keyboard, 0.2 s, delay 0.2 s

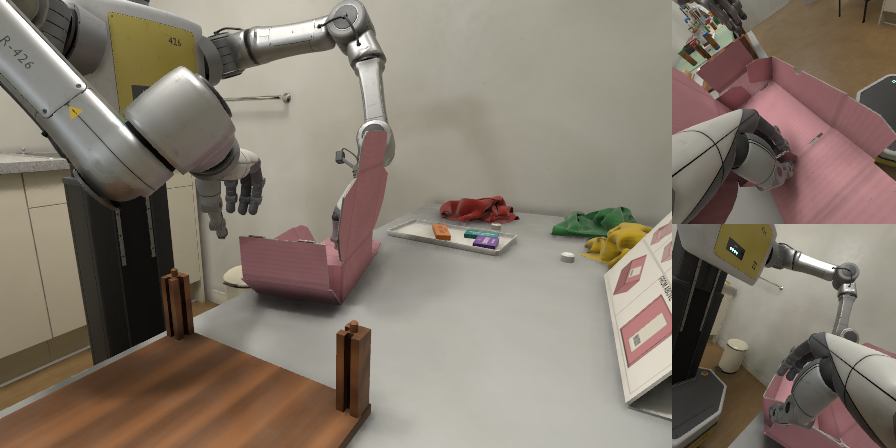R -162 129 566, -11 90 42, 18 -40 90, 43, tips 14 21 134, 25 79 135, 6 81 135, -12 81 131. L 29 247 800, 4 97 24, 46 -23 85, 0, tips 18 -47 131, 25 -63 133, 6 -61 130, -19 -118 128. Base. Camera 1037, 0 24 97, 100 -1 0

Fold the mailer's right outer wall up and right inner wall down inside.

R> d13 f15 s19 e1 l1 x2 thumb 0 -1 0 index 0 2 0
